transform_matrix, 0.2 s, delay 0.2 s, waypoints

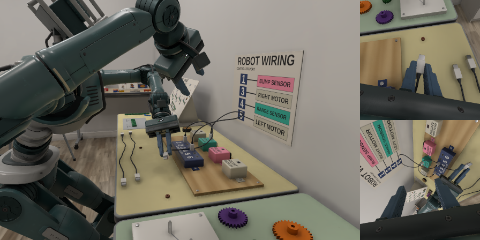R 396 -338 318, 50 61 -61, -63 -23 -74, 56. L 353 -209 84, -4 -73 -68, -93 27 -23, 15. Base. Camera 221 -890 359, 25 94 -24, 97 -25 1
right matrix: 0.592 -0.631 0.501 0.396 -0.759 -0.229 0.609 -0.338 -0.269 -0.742 -0.614 0.318; gripper: 0.056
left matrix: -0.354 -0.934 -0.043 0.353 -0.629 0.272 -0.728 -0.209 0.692 -0.231 -0.684 0.084; gripper: 0.015
base: 0.000 0.000 0.000

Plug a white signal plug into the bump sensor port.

right matrix: 0.593 -0.631 0.501 0.396 -0.759 -0.229 0.609 -0.337 -0.269 -0.741 -0.615 0.318
left matrix: -0.569 -0.810 0.142 0.377 -0.630 0.319 -0.708 -0.202 0.528 -0.492 -0.692 0.127; gripper: 0.000
